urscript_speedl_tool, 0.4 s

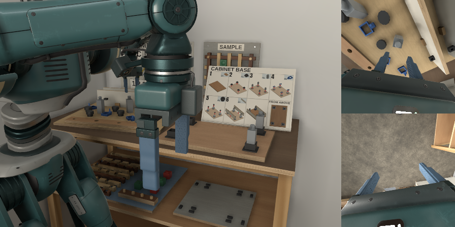R -4 189 393, 0 100 0, 36 0 93, 110. L -207 319 1518, -1 100 -1, 89 1 45, 48. Base. Camera 462, 0 29 96, 100 0 0

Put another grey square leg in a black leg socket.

speedl(in_tool([0.000, 0.000, 0.000, 0.00, 0.00, 0.00]), a=5) # right
rq_move(0) # right
speedl(in_tool([0.046, -0.017, 0.024, -0.01, 0.01, -0.03]), a=5) # left
rq_move(143) # left
set_base([0.000, 0.000, 0.000])
